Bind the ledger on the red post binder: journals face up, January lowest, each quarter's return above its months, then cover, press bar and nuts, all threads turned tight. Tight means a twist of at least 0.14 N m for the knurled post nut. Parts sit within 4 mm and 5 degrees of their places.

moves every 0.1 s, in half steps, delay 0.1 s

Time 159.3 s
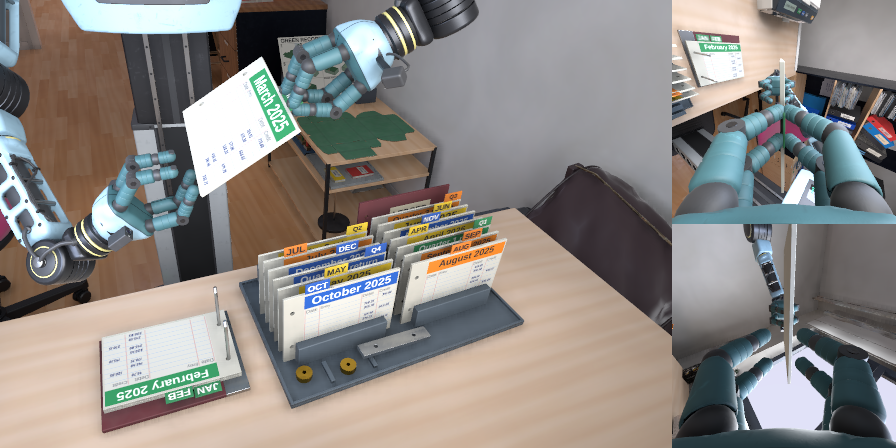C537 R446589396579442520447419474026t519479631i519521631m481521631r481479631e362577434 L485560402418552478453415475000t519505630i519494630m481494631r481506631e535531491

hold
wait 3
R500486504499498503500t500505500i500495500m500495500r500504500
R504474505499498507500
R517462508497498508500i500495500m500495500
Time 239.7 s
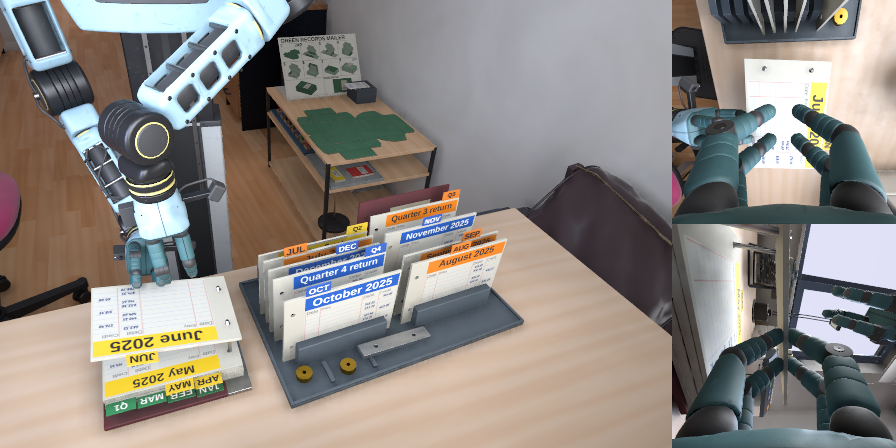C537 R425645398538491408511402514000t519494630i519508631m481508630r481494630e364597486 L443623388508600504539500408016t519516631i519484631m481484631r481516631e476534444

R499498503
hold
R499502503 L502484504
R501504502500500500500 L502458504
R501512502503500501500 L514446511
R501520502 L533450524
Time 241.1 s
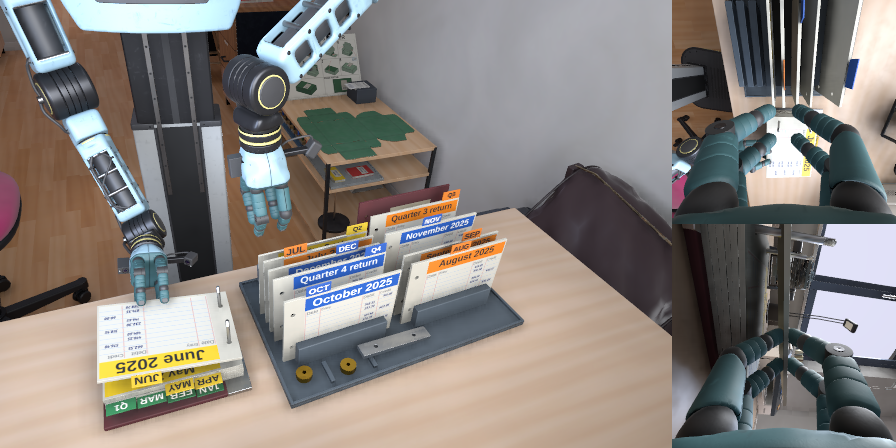C537 R425655398537498407513401507000t519494630i519509631m481508630r481494630e369596479 L478614409503600501541499409016t519516631i519484631m481484631r481516631e516521462

Rt500522487m500463472 L654514602
L637526592499498503500
L607538571e539536601
Re497502499 L570544549
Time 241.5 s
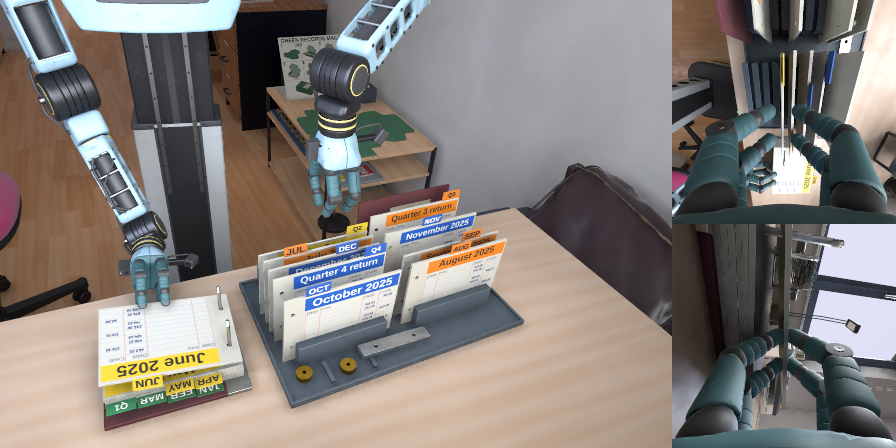C537 R425657399536499407513401506000t519494630i519509631m481508630r481494630e370596478 L503616425501600500542499409016t519516631i519484631m481484631r481516631e533526486

L540538528
L518526514
L505516506500500500500
hold
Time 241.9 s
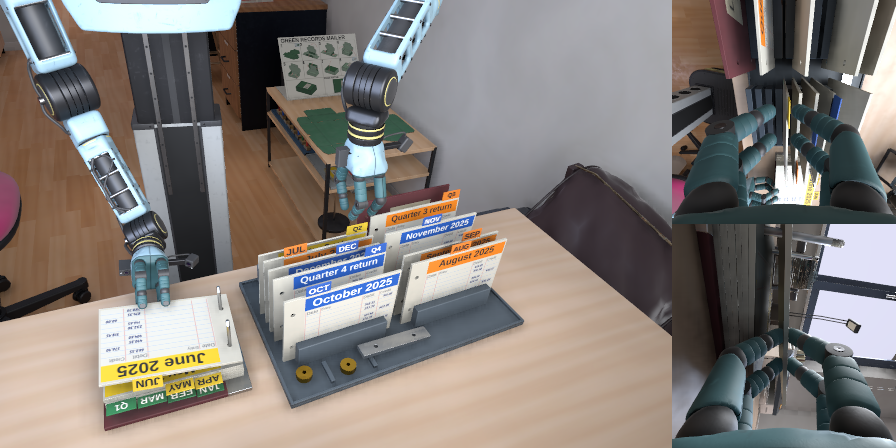C537 R425657399536499407513401506000t519494630i519509631m481508630r481494630e370596478 L512622432500600500542500409016t519516631i519484631m481484631r481516631e536530494

hold
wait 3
L498498501
L496498500
hold
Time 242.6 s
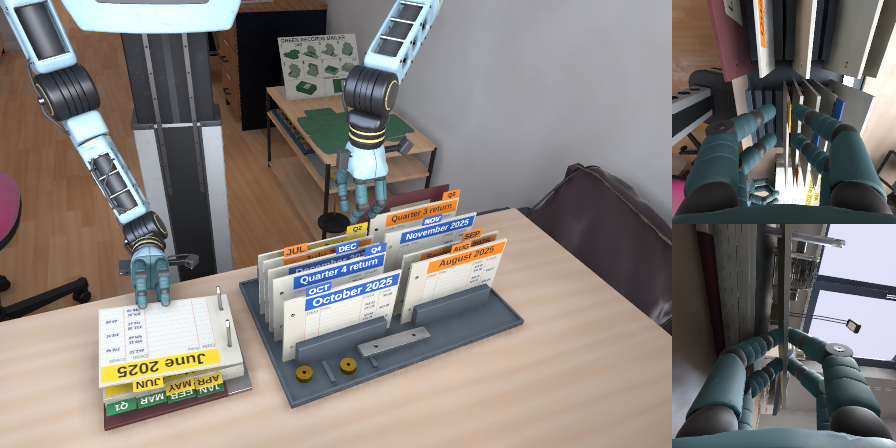C537 R426657399536499407513401506000t519494630i519509631m481508630r481494630e370596478 L512623432500600500542500409016t519516631i519484631m481484631r481516631e536530494

hold
hold
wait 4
R498498501500500500500
hold
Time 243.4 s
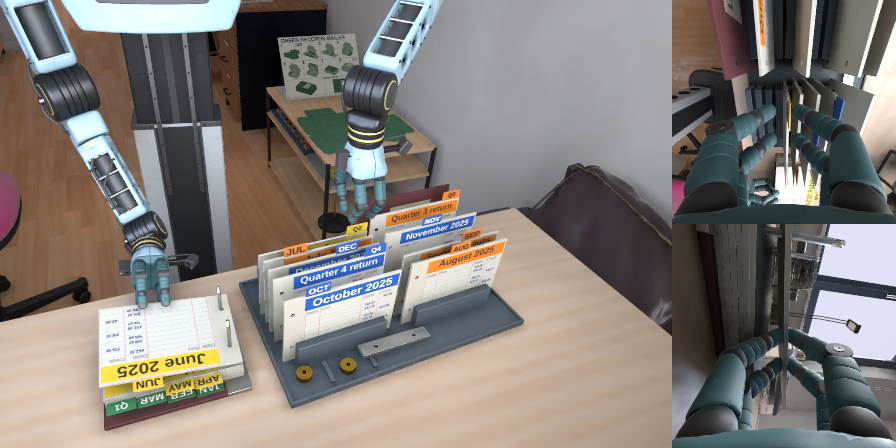C537 R426657399536499407513401506000t519494630i519509631m481508630r481494630e370596478 L512623432500600500542500409016t519516631i519484631m481484631r481516631e536530494

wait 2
R498498501500500500500
hold
Rt500522488i500462470m500464472r500535472
hold
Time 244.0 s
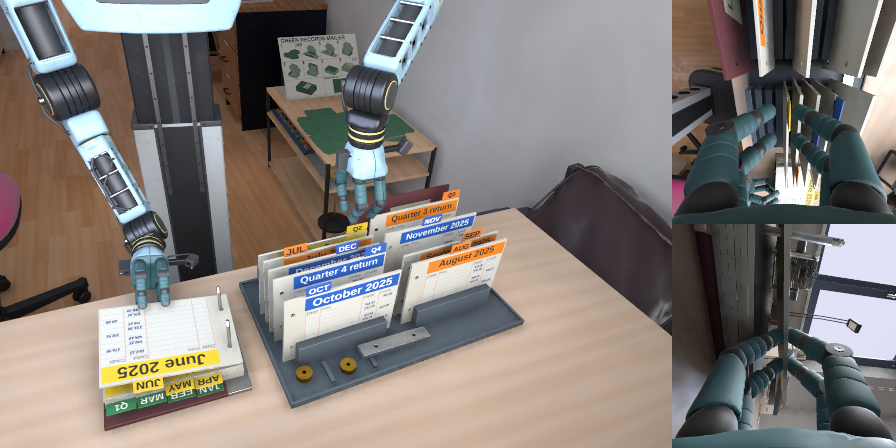C537 R426657398536499407513401506000t519494630i519508631m481508630r481494630e370596479 L512623432500600500542500409016t519516631i519484631m481484631r481516631e536530494

Rt500516492i500471481m500472482r500526482 L498500501t500496500i500505500m500504500r500496500
Rt500505498i500491496m500491496r500508496 L498504496500498500500
Rt500499500i500501500m500501500r500499500 L498512492t500498500i500502500m500502500r500498500
R497500504t500497500i500503500m500504500r500497500 L500530491t500494498i500509497m500509497r500490497
R491500504498498501500t500494500i500505500m500505500r500495500 L499542494t500499500i500501500m500501500r500498500
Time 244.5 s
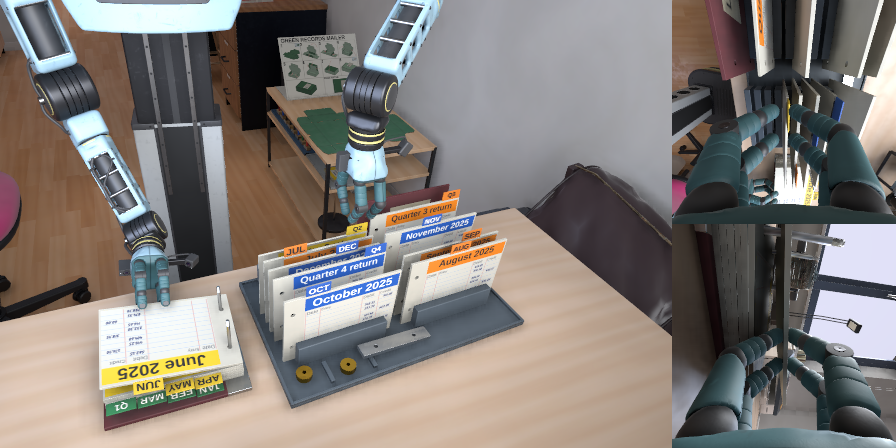C537 R425657398536500407513401506001t519493631i519510631m481509631r481492630e369596479 L512624431500600500543500410009t519512631i519487631m481487631r481513631e536530493

R473500508t500491500i500507500m500508500r500493500 L498544496t500495498i500508497m500508497r500491497
R452498512t500493500i500507499m500505500r500493500 L497534499500500500500t500502501i500497501m500498501r500503501
R438498514500500500500i500503500r500494500 L496520502
R432498515t500499500i500500499 Li500496502m500496502
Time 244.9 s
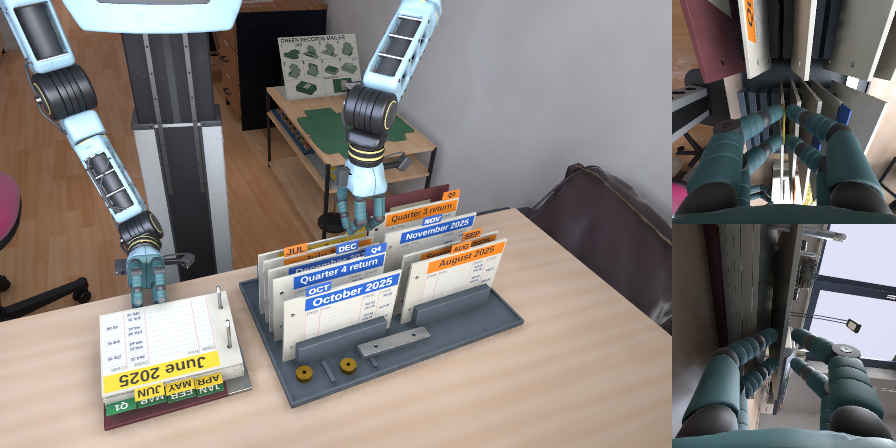C537 R423657399537499407514401506015t519485631i519516631m481516631r481484631e366597481 L513631430500600500543500410001t519509630i519492630m481492629r481508630e534533489

R446498512i500498500r500499500 Li500498501m500498501
R466498507r500502500
R484498503
R492500502
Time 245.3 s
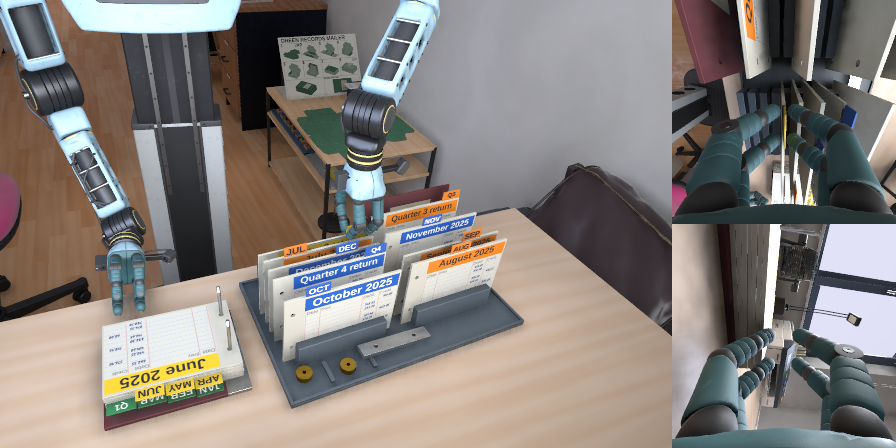C537 R414657401537500407514401506016t519484631i519516631m481516631r481481631e359597486 L512632430500600500543500410007t519512631i519488631m481488631r481511631e534533489

hold
Rr500501500
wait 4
R496500502
hold
hold
hold
R498480501t500495500i500505500m500505500r500495500 Lt500495500i500505500m500504500r500495500
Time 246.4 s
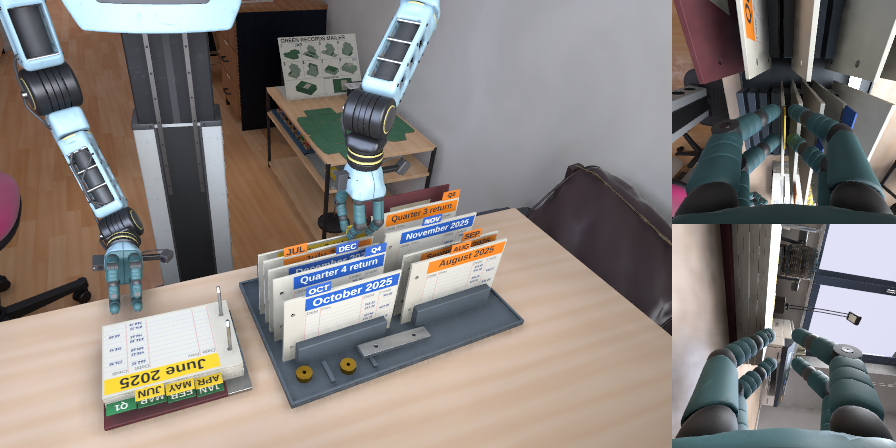C537 R413657401537500407514401506016t519484631i519516631m481516631r481484631e358597486 L512632430500600500543500410007t519512631i519488631m481488631r481511631e534533489

R500458500
R500438500499496498500 Lt500495500i500505500m500504500
R502432499497492495500 Lt500496500i500505500m500505500r500496500
R505438497498486492500 Lt500495498i500508497m500507497r500493497
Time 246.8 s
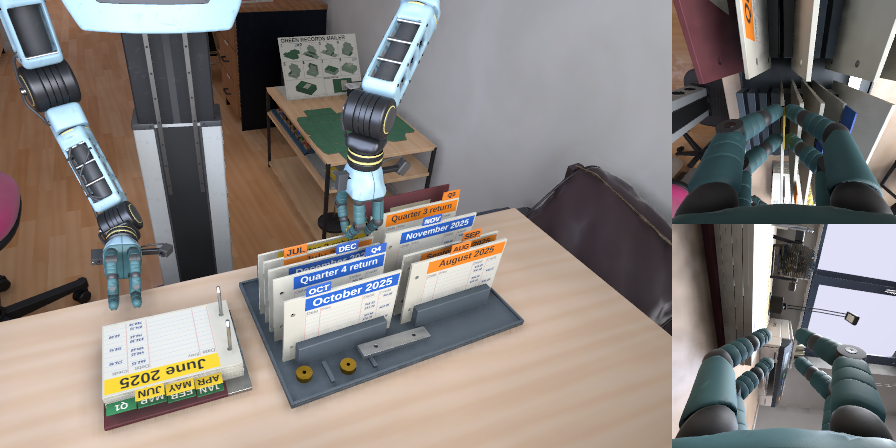C537 R413652401537500407514401506024t519479631i519520631m481520631r481480631e355597490 L512632430500600500543500410000t519508631i519492631m481491631r481508631e534533489

R512450497499480489500 L498498501t500486492i500522487m500521488r500478488
R516456497498474486500 L498496501t500477485i500534475m500533476r500467476
R520454495497468484500 L498486501t500476483i500536471m500535473r500465472
R523448493497462479500 L498458501i500535473m500534474
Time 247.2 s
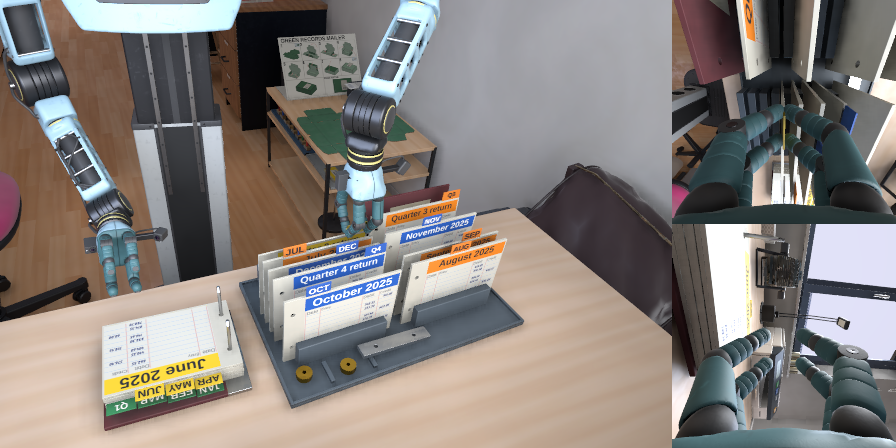C537 R415643401546497411508401507026t519479631i519521631m481521631r481479631e348596492 L512632430500600500543500410000t519506630i519494631m481494630r481506631e534533489

R528440493497456479500 L498426501t500477485r500466473
R532432494497450475500 L497382499
R536426492496446473500 L498346501
R542418491496438469500 L498318501e511450550
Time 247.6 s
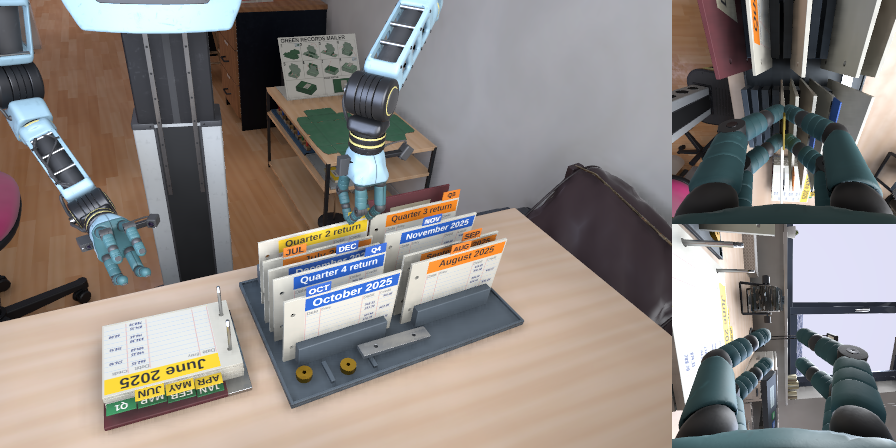C537 R420633400564490424494401509026t519479631i519521631m481521631r481479631e338595483 L513622430500600500543500410000t519505630i519494631m481494630r481505630e536530493

R544414490498434468500 L496310502
R546410489497430466500 L496324502501502502500
R547408487497430466500 L493348499500508504500
R547410487495430467500 L487390486497522512500
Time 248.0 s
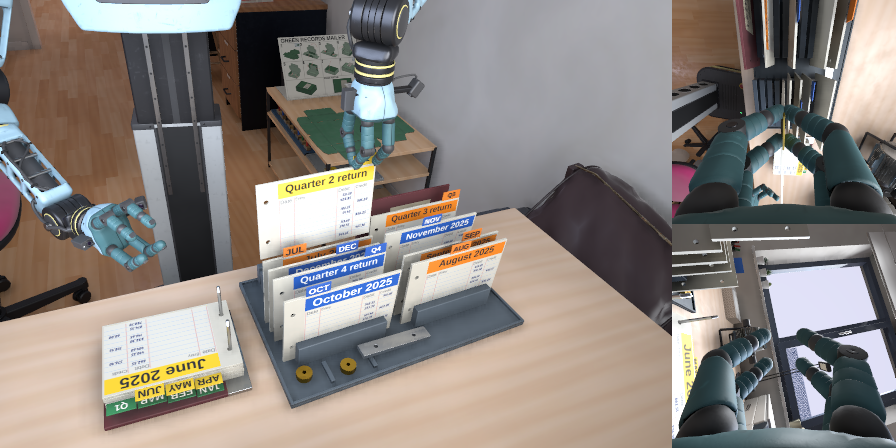C537 R428619399583475450474404505026t519479631i519521631m481521631r481479631e332591465 L512593429500600499543499410000t519505630i519494631m481494630r481505630e537523501

R548412488496432469500 L479428470493540523500
R544418490495438471500 L469462448486564535500
R542426491497444475500 L459480433475584545500
R537434494498450477500 L454484422463594548500
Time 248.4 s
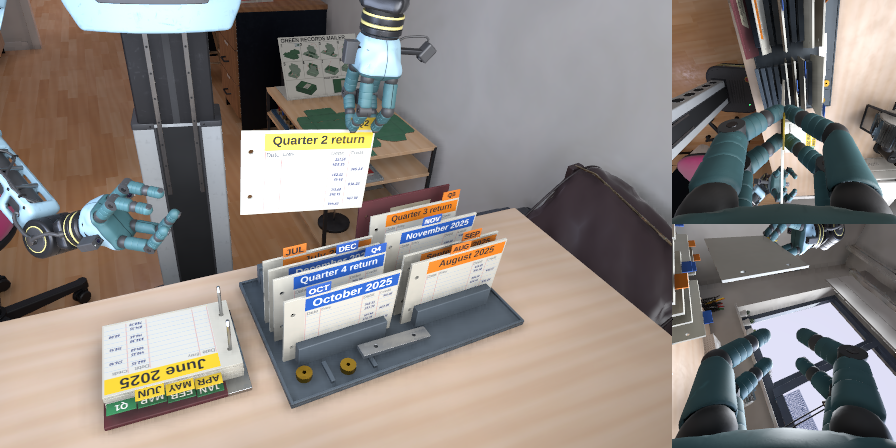C537 R436605397589458484457410493026t519479631i519521631m481521631r481479631e338586447 L510579425489599497525500403000t519505630i519494631m481494630r481505630e537521500

R532442494497456479500 L450480418453598551500
R527448496498462481500 L449468416442596550500e488512452
R523456498499468483500 L449456416433592550500
R517464499498476487500 L449446416425586547500
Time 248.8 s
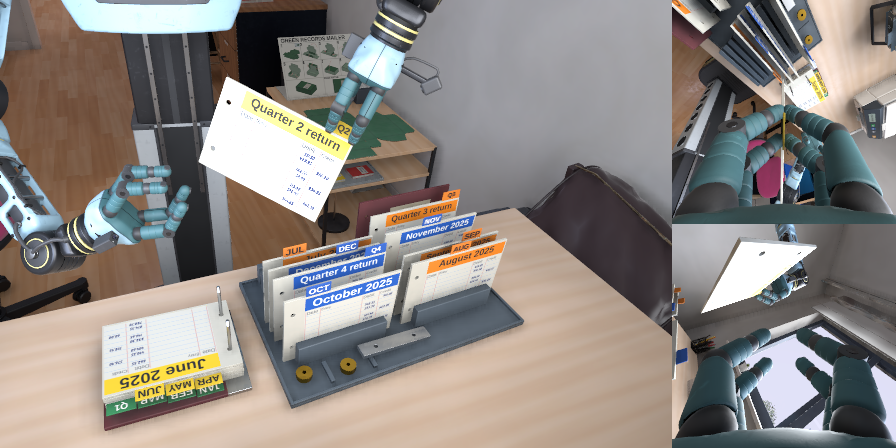C537 R442595396585447507449416482026t519479631i519521631m481521631r481479631e351582438 L501576412459591491474478406000t519505630i519494631m481494630r481505630e535522493

R513472498498482490500 L449440416419580545500
R509480500499488494500 L452446421421570539500
R503486501500492496500 L457454432426558535500
R501492502 L466468452444540527500
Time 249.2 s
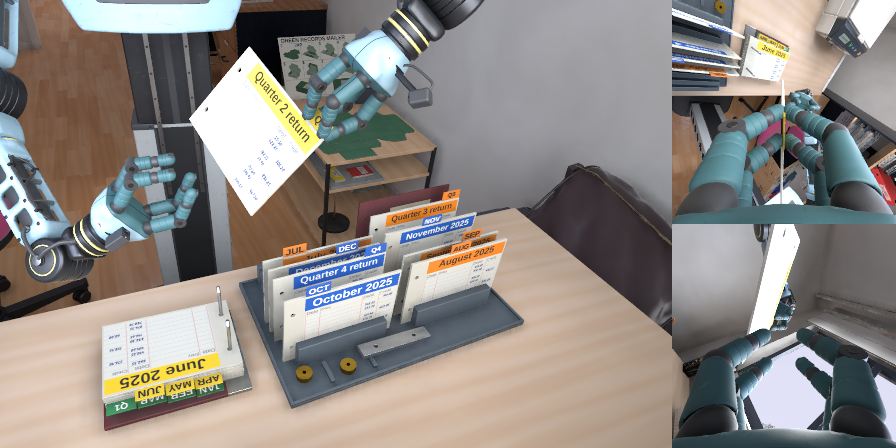C537 R445590396580442518447419476026t519479631i519521631m481521631r481479631e361579435 L493566398431571483448436444000t519505630i519494631m481494630r481505630e532526484

L477478471462524518500
L487488486
L494494496491504504500
L496498500
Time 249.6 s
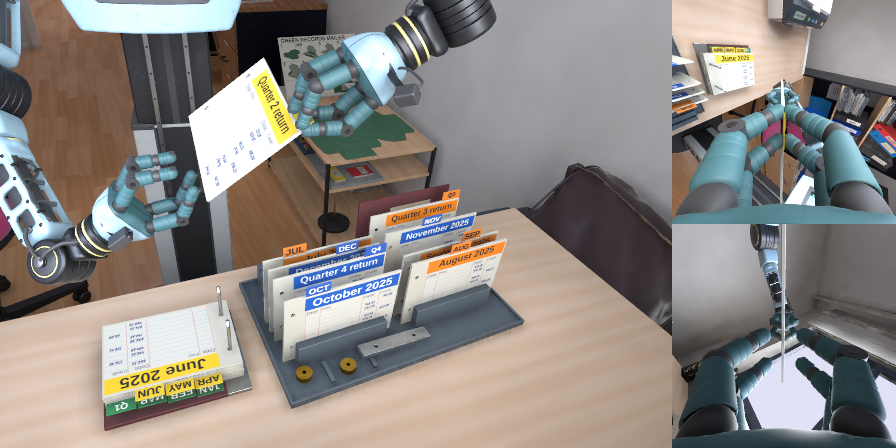C537 R446589395579442519446419475026t519479631i519521631m481521631r481479631e363578435 L489562391420557480449419472000t519505630i519494631m481494630r481505630e530530479

L496498502498500501500
Lt500478486i500535472m500534473
hold
hold
hold
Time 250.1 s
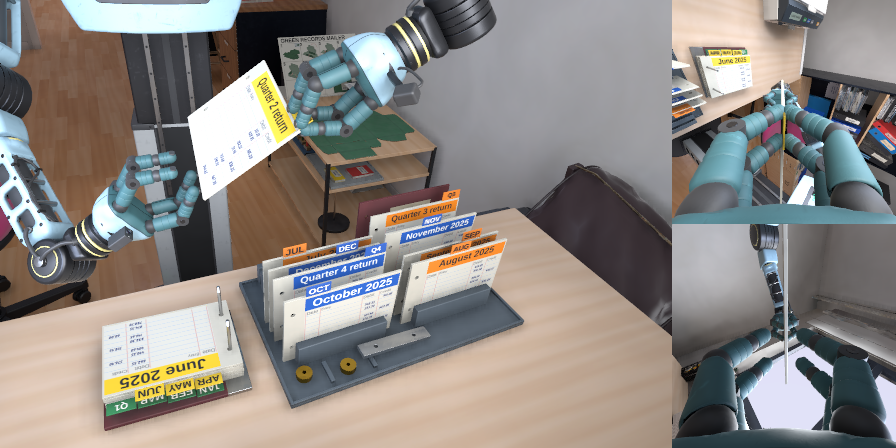C537 R446589395579442519446419475026t519479631i519521631m481521631r481479631e363578435 L489562390420556480449418474000t519506630i519494630m481494630r481505630e530530479

hold
R495496504 L495498503
R494496505
hold
hold
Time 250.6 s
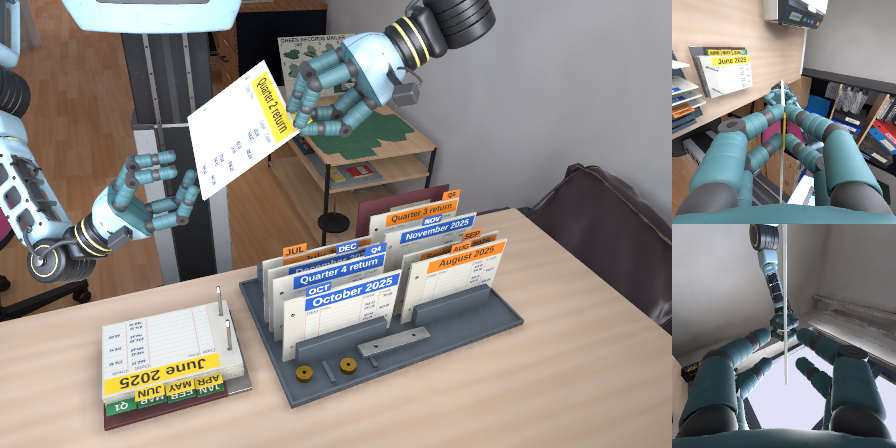C537 R445589396579442519446419475026t519479631i519521631m481521631r481479631e362578435 L488562391420556480449418474000t519506630i519494630m481494630r481505630e530530479

L497498504
hold
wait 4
R504490503498500501500t500505500i500495500m500496500r500505500
R512482506496498502500
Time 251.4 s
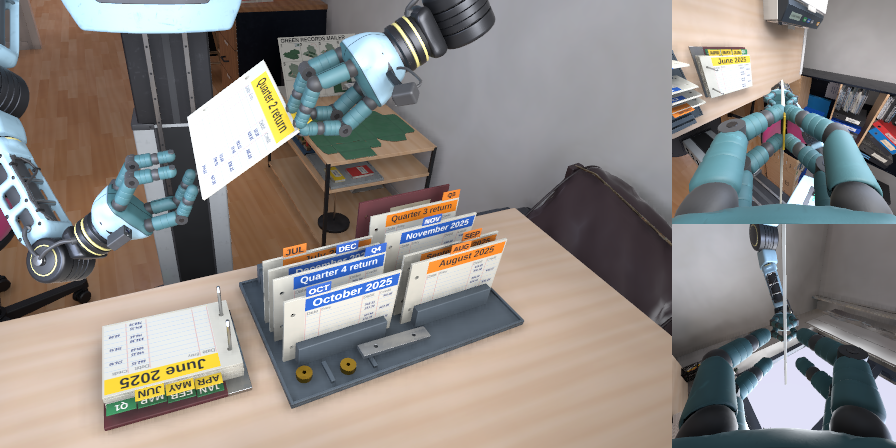C537 R445589396579442519446419475025t519479631i519521631m481521631r481479631e361578435 L488562391420556480449418474000t519506630i519494630m481494630r481505630e530530479

R524474509m500496500
R534468511t500505500i500495500m500496500r500505500
R531472510t500505500i500495500m500496500r500505500
R522478509t500505500i500495500m500496500r500505500
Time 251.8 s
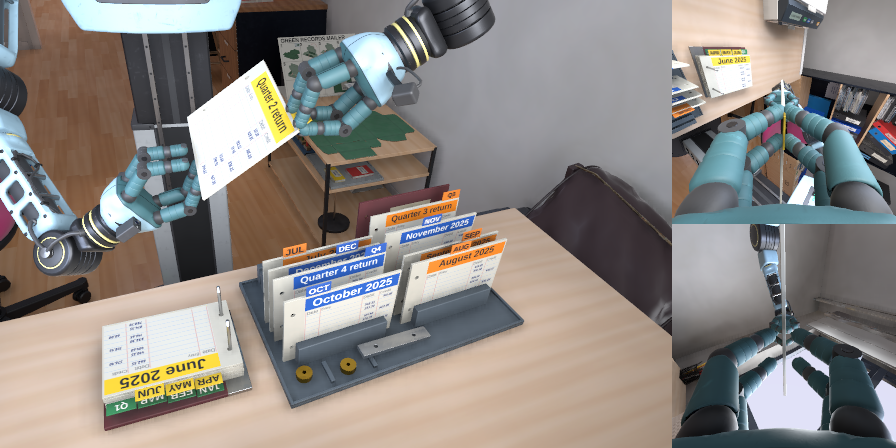C537 R450585397579443520447419476013t519485631i519515631m481516631r481485631e361578434 L488562391420556480449418474000t519506630i519494630m481494630r481505630e530530479

Rt500505500i500495500m500496500r500505500
Rt500505500i500495500m500496500r500505500
R499496503t500505500i500495500m500496500r500505500
Rt500505500i500495500m500496500r500505500
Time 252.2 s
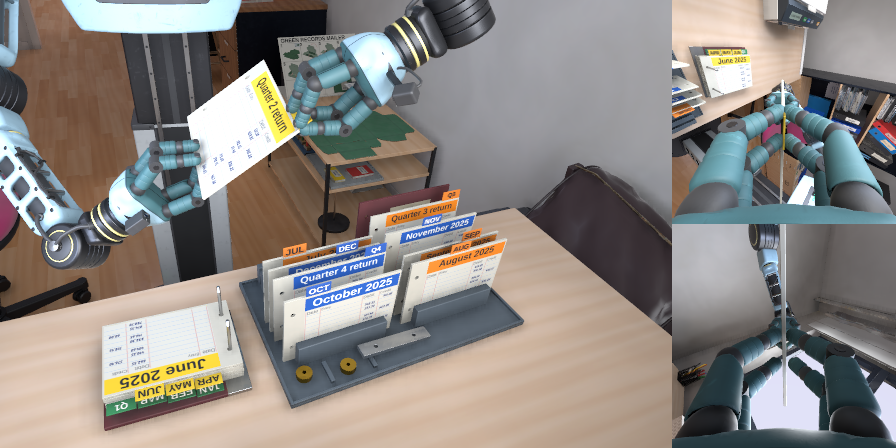C537 R452584397579443520447419476002t519491631i519510631m481512631r481490631e361577434 L488562391420556480449418474000t519506630i519494630m481494630r481505630e530530479

Rt500499500i500500499m500496500r500505500
Rm500496501r500500499
Rt500511495i500484492m500487494r500514493
Rt500521489i500470482m500473483r500528482
Rt500527483i500462473m500464472r500537472
